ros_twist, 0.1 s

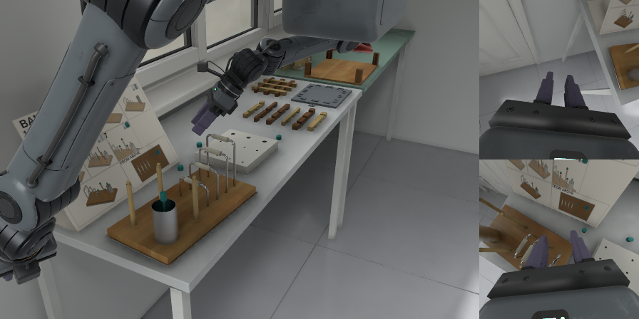R 385 -38 982, 53 36 -76, 57 -82 0, 44. L 340 575 978, 58 -27 -77, -42 -91 0, 25. Base. Camera -256 928 1483, 42 -78 -46, -88 -47 0

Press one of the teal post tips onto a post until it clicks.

right_twist: {linear: {x: 0.118, y: -0.135, z: -0.136}, angular: {x: 0.02, y: -0.03, z: -0.40}}
right_gripper: {position: 0.044}
left_twist: {linear: {x: 0.000, y: 0.000, z: 0.000}, angular: {x: 0.00, y: 0.00, z: 0.00}}
left_gripper: {position: 0.026}
cmd_vel: {linear: {x: 0.000, y: 0.000}, angular: {z: 0.00}}
